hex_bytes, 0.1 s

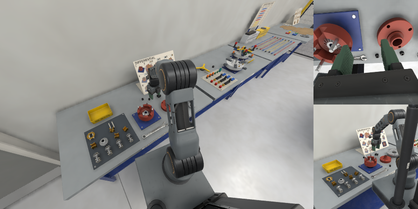R -16 560 552, 0 100 0, 76 0 66, 56. Base. Camera 1564, 0 77 63, 100 0 0

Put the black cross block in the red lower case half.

88291C8B580D8057DD66C800800800
